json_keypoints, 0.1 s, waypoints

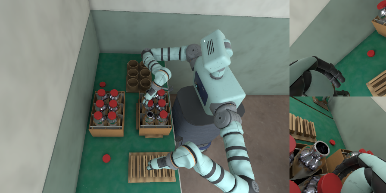R 440 -5 203, 0 0 -100, 87 49 0, 40, tips 12 8 105, 20 61 105, 5 61 105. L 502 376 311, 0 1 -100, -100 0 0, 16, tips 12 -26 105, 20 -54 105, 5 -54 106. Base. Camera 622 491 1086, -16 -52 -84, -98 20 6
{"right": {"points": [440.8, -5.3, 322.8, 414.0, -20.0, 203.0, 466.4, 9.2, 202.7], "thumb": [12.2, 8.2, 104.6], "index": [19.6, 60.7, 105.1], "middle": [4.9, 60.8, 105.2]}, "left": {"points": [502.0, 375.2, 431.4, 484.7, 375.9, 311.3, 520.3, 375.8, 311.5], "thumb": [12.3, -25.5, 104.9], "index": [20.1, -53.6, 105.2], "middle": [5.4, -53.9, 105.5]}, "base": [0.0, 0.0, 0.000]}

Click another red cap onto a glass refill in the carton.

{"right": {"points": [440.7, -5.0, 323.1, 420.2, -16.4, 203.2, 460.2, 6.0, 203.0], "thumb": [13.2, 21.2, 103.6], "index": [19.6, 54.7, 104.1], "middle": [4.9, 54.9, 103.2]}, "left": {"points": [501.9, 375.0, 431.3, 484.8, 375.7, 311.3, 520.0, 375.6, 311.4], "thumb": [12.5, -25.5, 104.9], "index": [20.0, -53.6, 105.2]}}
